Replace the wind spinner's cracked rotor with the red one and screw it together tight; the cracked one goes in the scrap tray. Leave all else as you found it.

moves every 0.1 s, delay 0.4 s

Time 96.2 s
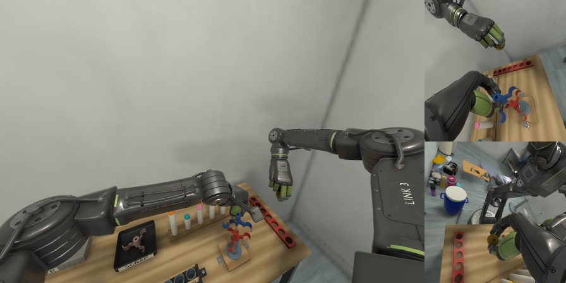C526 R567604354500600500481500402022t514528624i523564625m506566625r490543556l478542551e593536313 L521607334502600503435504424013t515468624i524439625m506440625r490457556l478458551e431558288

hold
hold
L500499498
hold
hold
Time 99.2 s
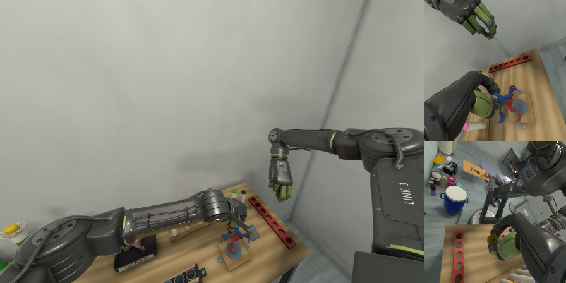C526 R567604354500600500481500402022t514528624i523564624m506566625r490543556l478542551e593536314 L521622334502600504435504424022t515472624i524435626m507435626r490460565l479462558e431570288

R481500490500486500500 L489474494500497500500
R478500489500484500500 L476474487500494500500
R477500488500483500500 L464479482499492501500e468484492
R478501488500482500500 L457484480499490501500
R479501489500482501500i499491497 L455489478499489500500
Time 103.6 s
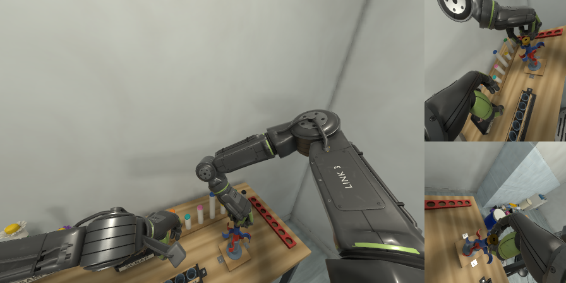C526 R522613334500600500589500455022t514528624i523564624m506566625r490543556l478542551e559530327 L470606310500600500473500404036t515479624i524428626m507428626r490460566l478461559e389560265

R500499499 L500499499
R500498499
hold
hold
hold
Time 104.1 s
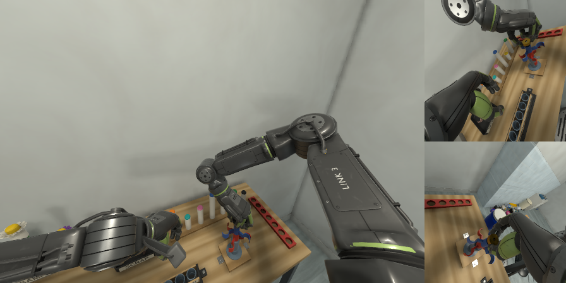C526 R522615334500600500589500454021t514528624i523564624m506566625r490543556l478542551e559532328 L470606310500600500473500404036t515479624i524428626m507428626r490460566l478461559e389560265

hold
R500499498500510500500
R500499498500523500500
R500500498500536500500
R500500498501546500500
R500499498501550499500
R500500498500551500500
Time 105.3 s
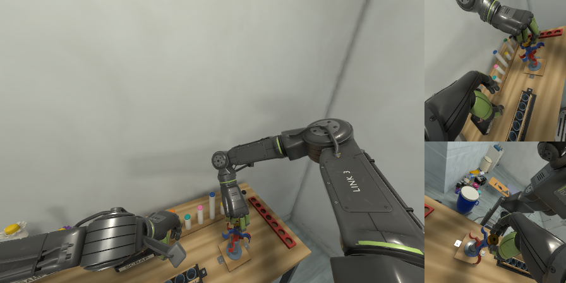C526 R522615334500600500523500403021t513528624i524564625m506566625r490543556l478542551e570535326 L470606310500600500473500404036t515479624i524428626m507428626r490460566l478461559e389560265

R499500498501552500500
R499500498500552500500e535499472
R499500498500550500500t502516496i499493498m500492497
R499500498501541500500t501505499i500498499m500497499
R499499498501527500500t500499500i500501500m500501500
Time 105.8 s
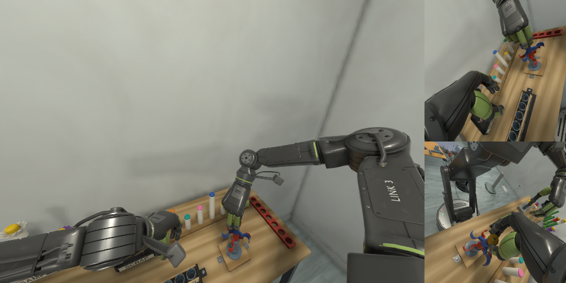C526 R522615334500600500433500426021t514528624i524564625m506566625r490543556l478542551e591537316 L470606310500600500473500404036t515479624i524428626m507428626r490460566l478461559e389560265

R500499498500505500500t500497500i500503500m500503500
R500500499500483500500t501496500i500505500m500505500
R499500499500465500500t502494500i500507500m500507500r500498504l500498504
R499499499500454500500m500505501r500499504l500499503
R499498499500449500500t501498500i500503501m500502501r500498507l501498505
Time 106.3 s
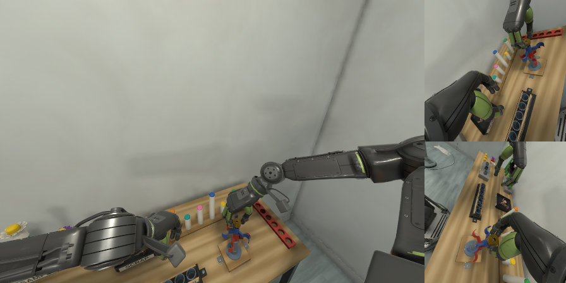C526 R521616334499600500400499495024t513527624i524564625m507566625r490543556l478542550e604535304 L469606310500600500473500404036t515479624i524428626m507428626r490460566l478461559e388561265

R498498499500448500500r500500504e458497530
R498499499500448501500m500499500r500500503l500500502
R499499498500448501500r500500502l500500502
R500499498500448500500r500500502
R500499499500448500500i500501500
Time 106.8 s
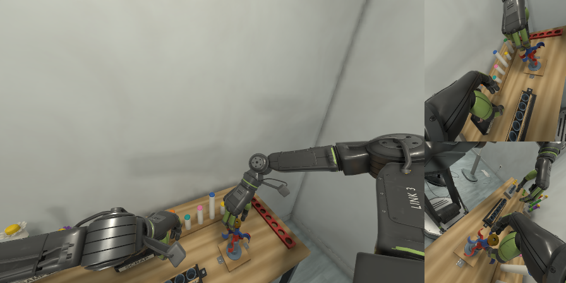C526 R522616334500600500422500437037t515520624i524572625m507574625r490541560l478540554e594538314 L470606310500600500473500404036t515479624i524428626m507428626r490460566l478461559e388560265

R500499499500449500500r500499502l500500502e461495512
R500499499500448500500t500505500i500494500m500494500
R500498499500449500500
R500498498500450500500t500505500i500494500m500494500l501500501
R500499498500459500500t500504500i500494500m500494500
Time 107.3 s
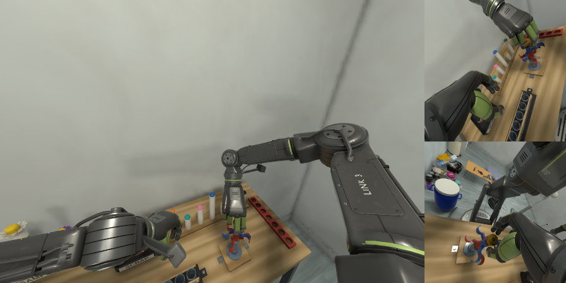C526 R522616334499600500507500400037t515521624i524572626m507573626r490541565l478539558e574537325 L470606310500600500473500404036t515479624i524428626m507428626r490460566l478461559e389560265

R500499499500471500500t500499500i500494500m500494500
R500499500500485500500t500501500i499497500m500499500
R499499500500495500500t501509498i499494498m500497498r500500499l500500499
Rt501518496i498491497m500494497r500500497l500500497
Rt502522493i498488495m499490495
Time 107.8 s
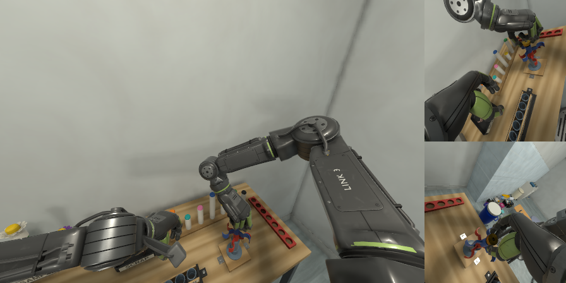C526 R522615334500600500583500444025t515526624i524566626m507566626r490540566l479539560e561533328 L470606310500600500473500404036t515479624i524428626m507428626r490460566l478461559e389560265

R500499499500502500500i498488496r500500497l501500497
R500499499501511500500t502519494r500500497l501501498
R500499499501523500500r500500497l501501498
R500499499500537500500r500500497l500500498
R499499499500546500500
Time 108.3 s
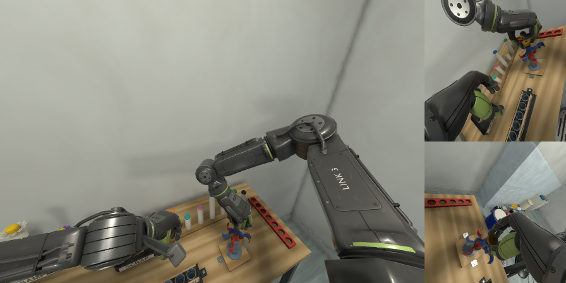C526 R522616334500600500590500456022t515528624i524565626m506564625r490540564l479539557e560533328 L470606310500600500473500404036t515479624i524428626m507428626r490460566l478461559e389560265

R499499499500551500500r500500497l500500498
R499499499500552500500
R500498499501552500500
R499499499501552499500m500491497r499501499l500501498
R499499499500551499500
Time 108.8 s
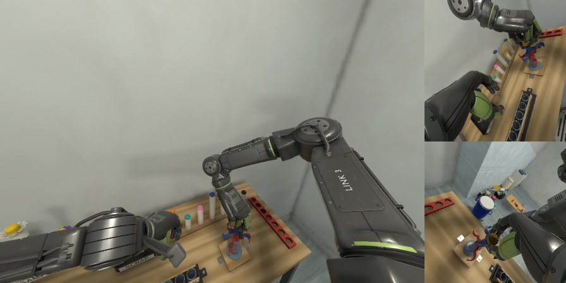C526 R522616334500600500558500418021t515528624i524565626m506564625r491540560l479540554e564535328 L470606310500600500473500404036t515479624i524428626m507428626r490460566l478461559e389560265

R500498499500551500500
R500499499501552500500r500501499l500501499
R500499499501551500500
R500499499501552500500e535499472
R500499499500550500500t501515496i498491497m500493497r500501500
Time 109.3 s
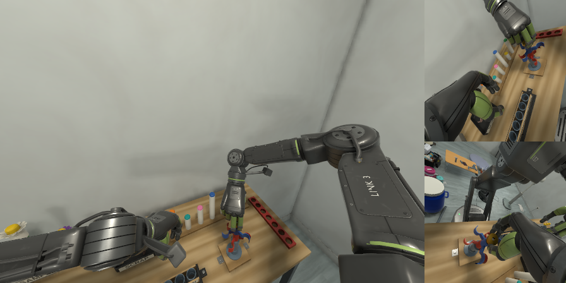C526 R522616334500600500466500406021t515528624i524565626m506564625r490540557l479541551e582537322 L470606310500600500473500404036t515479624i524428626m507428626r490460566l478461559e389560265

R500498499500541500500t500505499i499497499m500498499
R499498499500528500500t500499500i500501500m500501500r500499500
R499498499500505500500t501497500i500503500m500503500r500499500
R499499499500483500500t501496500i500505500m500505500
R500500499500465500500t501494500i500508500m500507500r500499503l500500503
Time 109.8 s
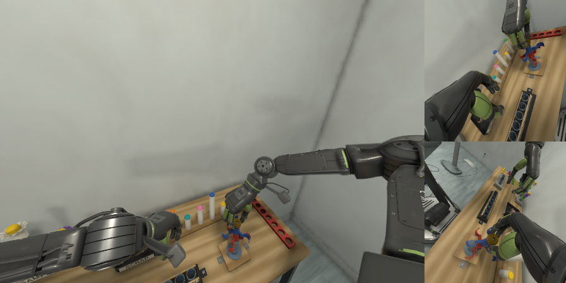C526 R522616334500600500404500473021t515528624i524565626m506564625r490541556l478542551e601538308 L470606310500600500473500404036t515479624i524428626m507428626r490460566l478461559e389560265

R500499498500454500500t500496500i500505500r500499506l500499503
R499499498500449500500l501498506
R498499498500448500500l500499503
R498499497499448500500r500500502l501498503e456495527
R499498497499448500500r500500502l501499503
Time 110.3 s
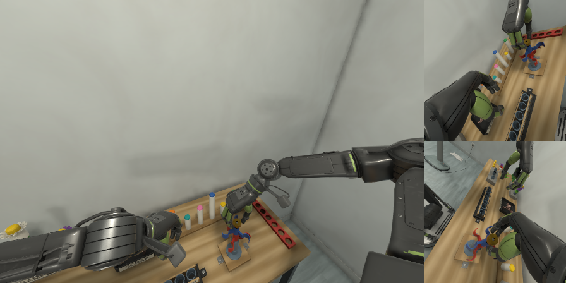C526 R522616335500600500404500470033t515523624i524571626m506570625r490540557l478542551e601539308 L469607310500600500473500404036t515479624i524428626m507428626r490460566l478461559e388561265

R500498498500448501500r500500502
R500499499500448501500r500500502l500500502
R501499499500449500500
R500499499500449500500t500505500i500494500m500495500r500501501
R499499499500449500500
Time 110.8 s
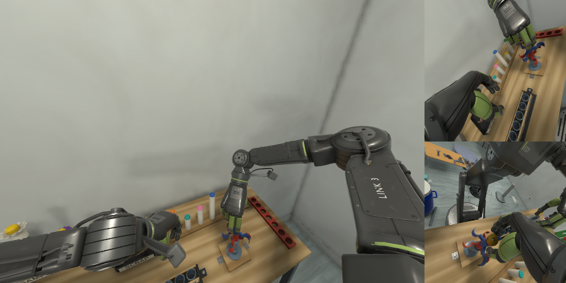C526 R522616334500600500469500405038t515521624i524573626m506573625r490540563l479539557e582538322 L470606310500600500473500404036t515479624i524428626m507428626r490460566l478461559e389560265

R500499498500450500500i500494500m500495500
R500499498500460500500t500504500i500494500m500495500
R500499499500471500500t500504500i500494500m500495500
R500499499500484500500t500499500i500499500m500495500
Rt500503499i499496499m500498499
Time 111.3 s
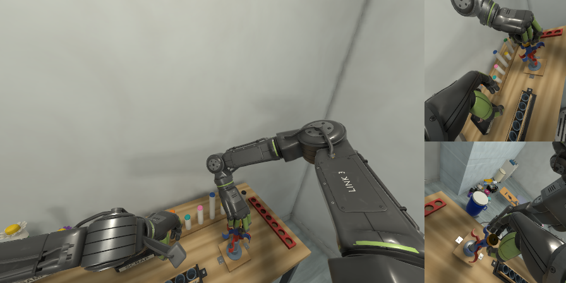C526 R522616334499600500560500420030t515524624i524569626m506569625r490540566l479539559e565536328 L470606310500600500473500404036t515479624i524428626m507428626r490460566l478461559e389560265

Rt500512497i498492498m500496498r500500498l500500499
Rt501520495i498489497m500493497r500500497l501500497
R500499499500502500500t501516496i499491497m500494497
R500499499500511500500i499490497r500500497l501501497
R500499499500522500500m500493497r500500497
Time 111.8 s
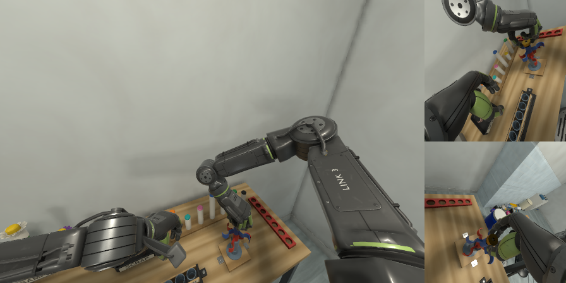C526 R522616334500600500589500455025t515525624i524566626m506564626r490540566l479539559e560534328 L470606310500600500473500404036t515479624i524428626m507428626r490460566l478461559e389560265

R500499499501536500500l500500498
R499499499501547499500t503516495r500500497l500500498
R499499499500551499500l500500498
R499499499500551500500r499501497l500501498
R500498499501552500500
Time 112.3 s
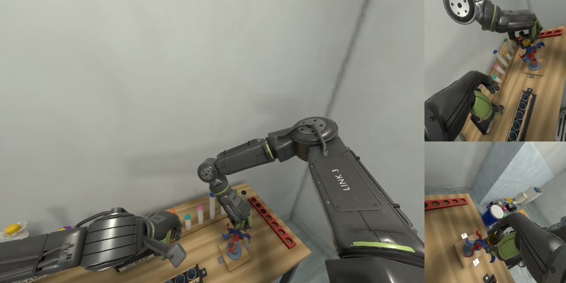C526 R522616334500600500581500441022t514527624i525564626m506564625r490540561l479540555e561535328 L470606310500600500473500404036t515479624i524428626m507428626r490460566l478461559e389560265

R499498499501552500500
R499499499501551500500t503517495i498489496m500492497r500501499l500501499
R499499499500551500500t503518495i497488496
R500498499500551500500t503519495m500492497r500501499l500501499e538500477
R500498499501551500500t503519494m500492497r500501499
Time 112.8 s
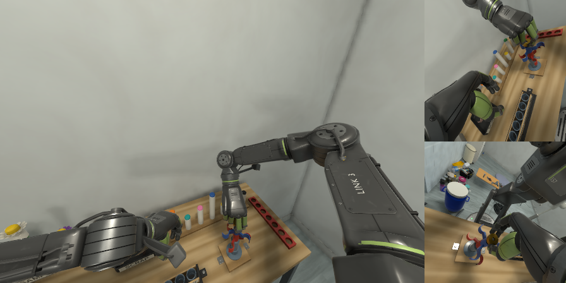C526 R522616334500600500502500400022t515528624i525565626m506564625r490541558l479541552e574538325 L470606310500600500473500404036t515479624i524428626m507428626r490460566l478461559e389560265

R500499499501552499500t503520494m500491497
R500498499501550500500t502515496i499491498m500493498
R499498499500541500500t500505499i500497499m500498499
R499498499500528500500t500499500i500501500m500501500
R499498499500506500500t500497500i499503500m500503500
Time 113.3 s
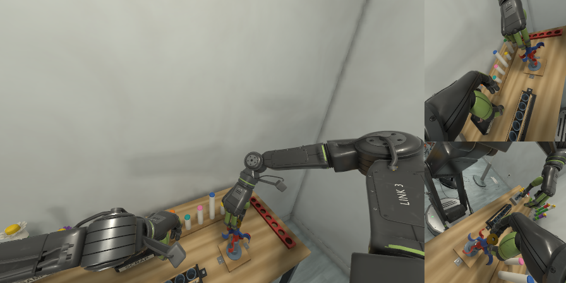C526 R522616334500600500420500440022t515528624i524565626m506564625r490542556l478542551e595538314 L470606310500600500473500404036t515479624i524428626m507428626r490460566l478461559e389560265

R499499499500483500500t501496500i499505500m500505500
R500500499500465500500t501494500i500508500m500507500r500498504l501498503
R500499498500454500500t500496500i500505500r500499504l500499503
R499499498500449500500t500498500r500500505l500498505
R498499498500448500500r500499505l500499503
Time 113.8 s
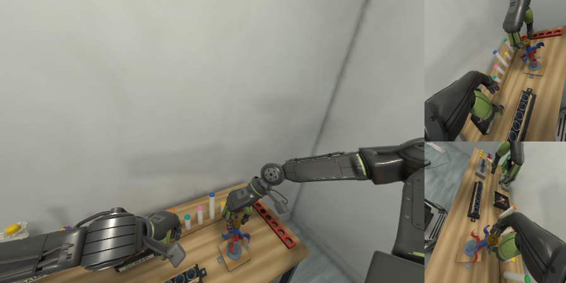C526 R521616335500600500400500495026t515525624i524567626m506566625r490542556l478542551e604537305 L470606310500600500473500404036t515479624i524428626m507428626r490460566l478461559e388561265

R499499498499448501500r500499505e457494526
R500498498499449501500r500499503l500500502
R500499498500448500500r500500502
R500499499500448500500
R500499499500448500500l501500501
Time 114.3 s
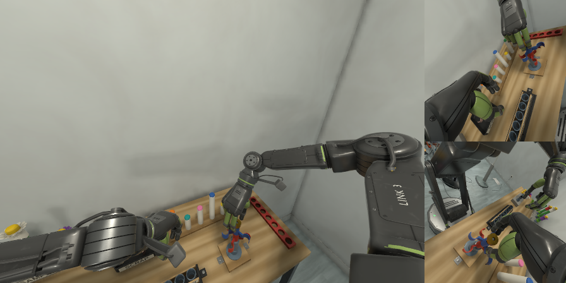C526 R522616334500600501435501424037t515520624i524573626m506573625r490541562l478540556e590539317 L470607310500600500473500404036t515479624i524428626m507428626r490460566l478461559e389560265

R500499499500449500500t500505500i500493500m500495500l501499502
R499499498500449500500
R500499498500450500500i500493499m500495500l500500501
R500499499500460500500t499504500i500493499m500495500
R500498499500471500500t499504500i500498500m500495500
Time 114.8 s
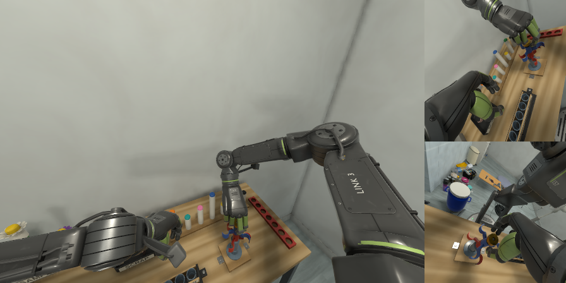C526 R522616334499600500526500403038t515520624i524573626m506573625r490540566l478540558e570537326 L470606310500600500473500404036t515479624i524428626m507428626r490460566l478461559e389560265

R499498499500484500500t500499500m500498500
Rt500507498i499495498m500497498l500500499
R500499500t501513496i499491497m500495497r500500497l501500497
Rt501516496i499490497m500492497
R500499499500502500500t502518495i498489497m500491497r500500497l501501497
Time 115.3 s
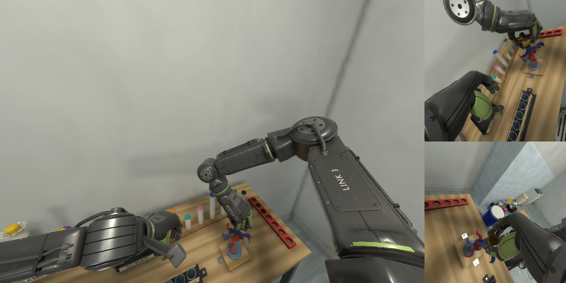C526 R522616334500600500587500451025t515526625i524566626m506566626r490540566l479539560e560534328 L470606310500600500473500404036t515479624i524428626m507428626r490460566l478461559e389560265

R500499499500511500500t502519495r500500497l501500498
R500499499501523500500t502515496i498491498m499492497r500500497l500500498
R500499499501536500500t502512497i499492498m499494498r500500497l500500498
R500499499500546500500r500500497l500500498
R499499499500551500500l500501498
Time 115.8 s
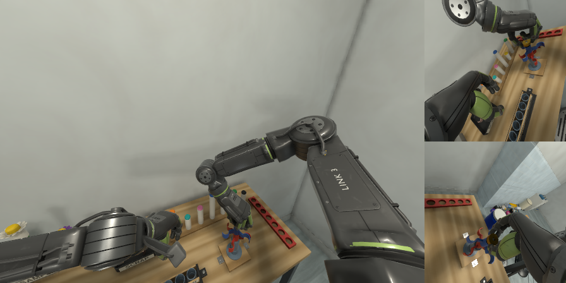C526 R522616334500600500589500454022t515528624i524565625m506565625r490540563l479539557e560534328 L470606310500600500473500404036t515479624i524428626m507428626r490460566l478461559e389560265

R499499499500551500500r500501498l500501498
R500499499501552500500
R500499499501552500500
R499499499500551500500r499501499l500501499
R499499499500551500500
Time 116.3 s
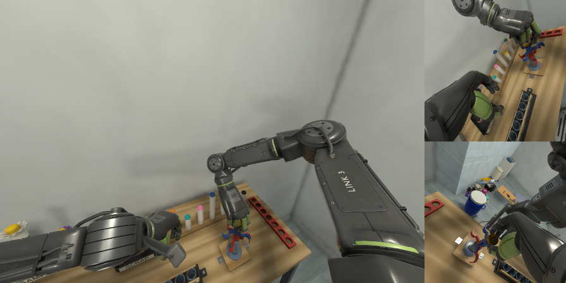C526 R522616334500600500540500408022t515528624i525565626m506565625r491540559l479540553e567536327 L470606310500600500473500404036t515479624i524428626m507428626r490460566l478461559e389560265

R500499499500551499500
R500499499501551499500r500501499
R500499499501552499500
R500499499501550500500t501509498i498494498m500496498e530497472
R499498499500541501500t500503499i499498499m500498499
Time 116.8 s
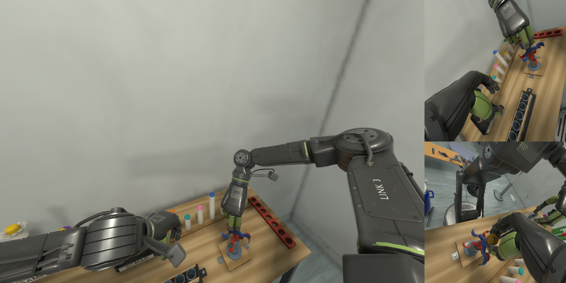C526 R522616334500600500447500415022t515528624i525565626m506565625r490541557l478541551e587539319 L470606310500600500473500404036t515479624i524428626m507428626r490460566l478461559e389560265

R499498499500528501500t500499500i500501500m500501500r500499500
R499499499500506500500t500497500i501503500m500503500
R499499499500484499500t501496500i501505500m500505500
R499499499500465499500t500494500i500507500m500507500r500498503l500499504
R499499499500453500500t500496500i499505500r500499506l500499503
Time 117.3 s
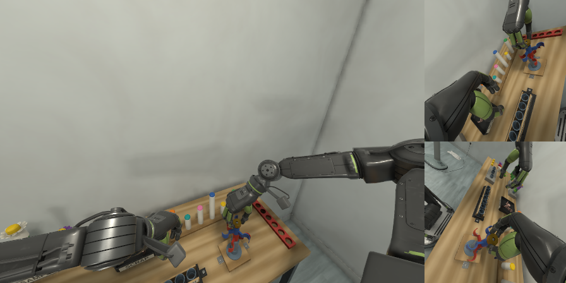C526 R522616335500600500401500487023t515527624i524566625m506565625r490542556l478542551e604538306 L470606310500600500473500404036t515479624i524428626m507428626r490460566l478461559e389560265

R499499498500449501500t500498500i499502500l501498506
R499499498500448501500m501501500r500500503l501499504
R499499498499448500500r500500502l500500503
R499499498499448500500r500500502l500500502
R500498498500448501500r500500502e457495519
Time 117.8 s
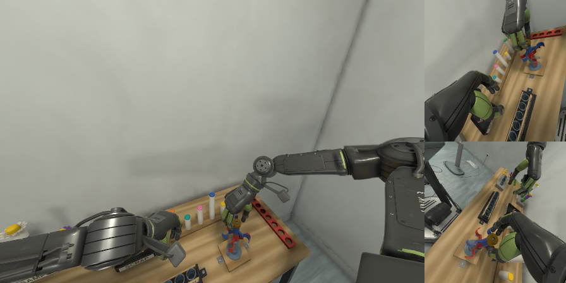C526 R522616335500600500411500454037t515521624i524573625m506572625r490540559l478541554e598540311 L469607310500600500473500404036t515479624i524428626m507428626r490460566l478461559e388561265

R500498499500448501500r500500502
R500499499500449500500r500500502
R500499499500449500500t500504500i500495500m500495500l500500501
R500499499500449500500
R500499498500451500500t500504500i500495500m500495500
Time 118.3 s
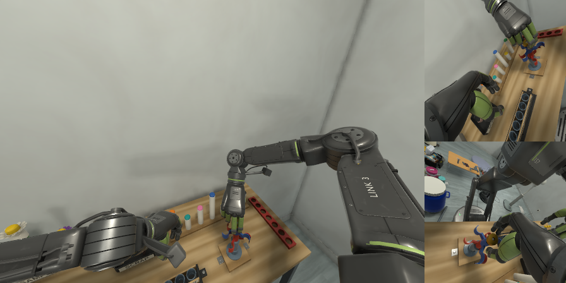C526 R522616334499600500488500401038t515520624i524573625m507573625r490540564l479540559e578538324 L470606310500600500473500404036t515479624i524428626m507428626r490460566l478461559e389560265

R499499498500459500500t500503500i500495500m500495500
R500499499500471500500t500503500i500495500m500495500
R500499499500484500500t500503500i500499500m500501500
Rt500501501m500501500
Rt500507499i499495499m500496499r500500499l501500499
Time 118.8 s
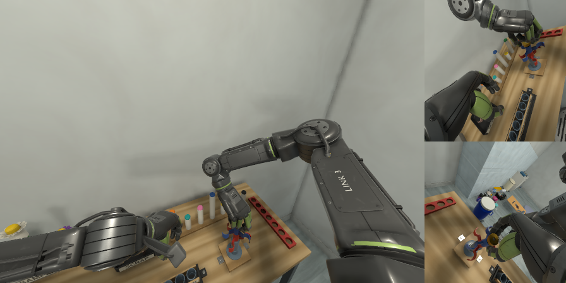C526 R522616334500600500573500432029t515524624i524568625m507568625r490540566l478539560e563535328 L470606310500600500473500404036t515479624i524428626m507428626r490460566l478461559e389560265

Rt501514496i498490497m499491497r500500497l501500497
R500499499500502500500t501517495i498488497m499490497
R500499499501511500500t502518494i498488496m499489496r500500497l500500497
R500499499501522500500i499488497r500500497l500500498
R500499499500536500500r500500497l500500498
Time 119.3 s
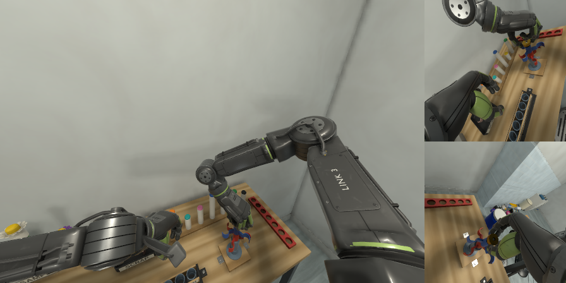C526 R522616334500600500589500455025t515527625i524567626m507567625r490540566l479539560e560534328 L470606310500600500473500404036t515479624i524428626m507428626r490460566l478461559e389560265

R500499499500547500500t502519495r500500497l501501498
R500499499501551500500t502519494m500489496r500500497l501501498
R500499499501551500500t502520494l500501498
R500499499500551500500i497488496r500501498l500500498
R499499499500552500500l500500498
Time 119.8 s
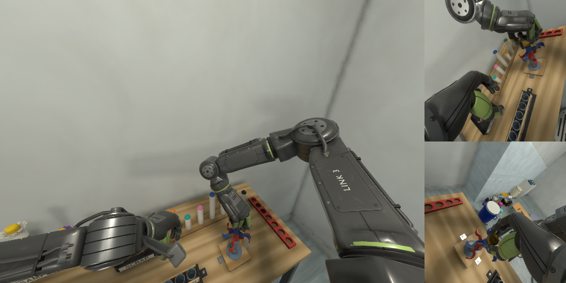C526 R522616334500600500571500429022t515528624i524564626m506565625r490540561l479540555e563535328 L470606310500600500473500404036t515479624i524428626m507428626r490460566l478461559e389560265

R499499499501551500500
R500499499501551500500r499501499l500501499
R500499499501551500500
R500499499500552499500
R500499499501552499500r500502499
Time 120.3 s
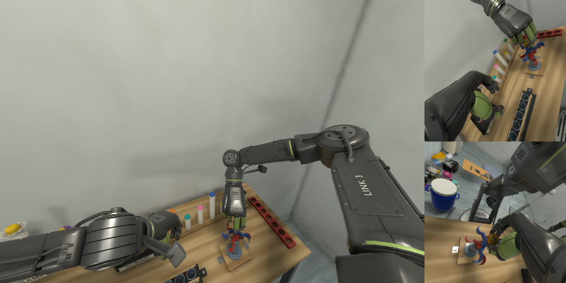C526 R522616334500600500483500401022t515528624i524564626m506565625r491540557l479541552e579538324 L470606310500600500473500404036t515479624i524428626m507428626r490460566l478461559e389560265

R500499499501550500500t502516495i499491497m500492497r500501499e529497472
R500498499501541500500t500505499i500497499m500497499r500499500
R500498499501528500500t500499500i500501500m500501500
R499498499500505500500t500497500i499503500m500503500
R499499499500483500500t500495500i499505500m500505500
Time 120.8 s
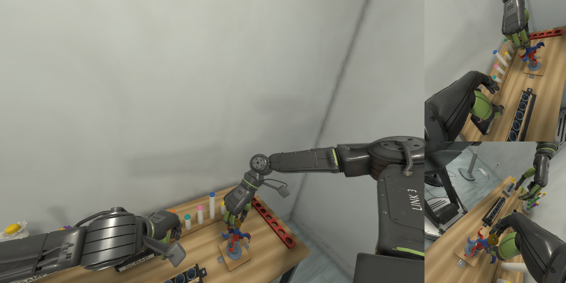C526 R522616334500600500410500457022t515528624i524564626m506565625r490542556l478541551e599540311 L470606310500600500473500404036t515479624i524428626m507428626r490460566l478461559e389560265

R500500499500465499500t500493500i499508500m500507500r500500502l500498504
R500499499500453500500t500496500i500506500m500505500r500500505l500499503
R498499498499448500500i500502500r500499504l500500504
R498499498500448501500l501499504
R499499498500449501500r500500502l501499504
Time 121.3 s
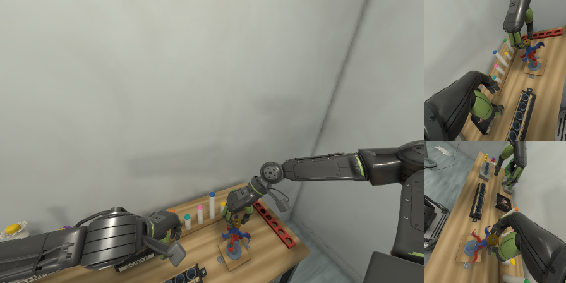C526 R522616335499600500401499486029t515524624i524568626m506568625r490541556l478542551e604539306 L470606310500600500473500404036t515479624i524428626m507428626r490460566l478461559e389560266

R500498498500448500500r500500502l501499503
R500499498500448500500r500500502l500500502
R499499499500449500500r500500502
R500499499500449500500r500500502e461494512
R500499499500448500500t500505500i500494500m500495500r500500502
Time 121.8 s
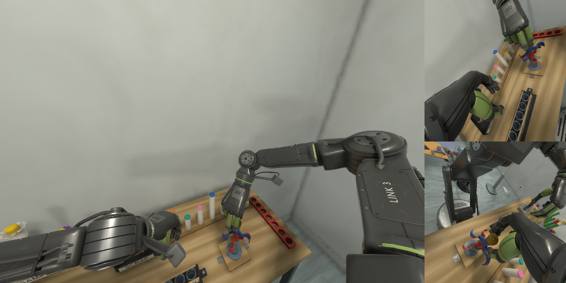C526 R522616334500600500450500413038t515520624i523573626m506573625r490540562l479539557e587539319 L470606310500600500473500404036t515479624i524428626m507428626r490460566l478461559e389560265

R500499498500449500500
R500499498500451500500i500494500m500495500
R500498499500459500500t500504500i500494500m500495500
R500498499499471500500t500504500i500494500m500495500
R499499499500484500500t500499500i500498499m500495500
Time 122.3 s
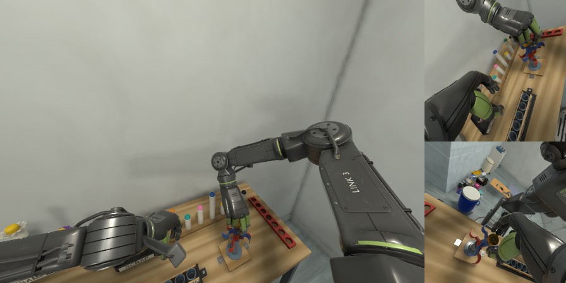C526 R522616334499600500544501410035t515521624i523571626m506572625r490540565l478539559e567536327 L470606310500600500473500404036t515479624i524428626m507428626r490460566l478461559e389560265

Rt500504499i500495498m500498499
Rt501513497i499492498m500496498r500501498l501500498
Rt502521494i498488497m500492496r500500497
R500499499500503500500t502521494i498487496m500491496r500500497l501500497
R500499499500511500500t502521494i498486496m500489496r500500497
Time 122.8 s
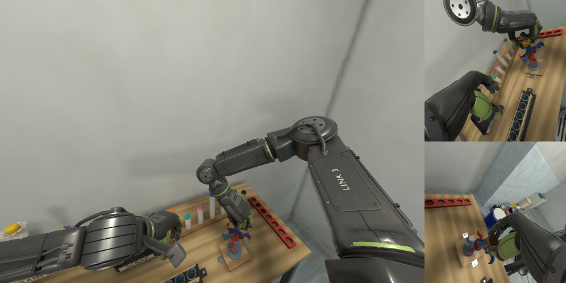C526 R522616334500600500589500455025t515525625i524565626m506565626r490540566l478539559e560534328 L470606310500600500473500404036t515479624i524428626m507428626r490460566l478461559e389560265

R500499499500522500500r500500497l500500498
R500499499500536500500r500500497l500500498
R500499499501547500500t503517495i497489497m500491497r500500497l500500498
R499499499501551500500t503514496i498490497m500493497r500501497l500501498
R499499499500552500500l500501498
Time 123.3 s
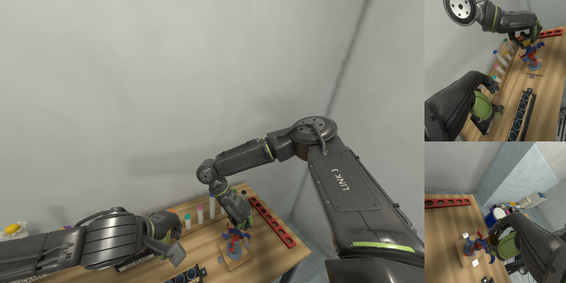C526 R522616334500600500586500450021t515528624i525564626m506565625r490540562l479539556e561534328 L470606310500600500473500404036t515479624i524428626m507428626r490460566l478461559e389560265

R499499499500552500500t502517495i498488496m500492496l500501498
R499499499500552500500t502519494m500491496r499501499l500501498
R499499499501551500500t503521493i497487495m500490496
R499499499501551499500r500501499l500501499
R499499498500551499500r500501499
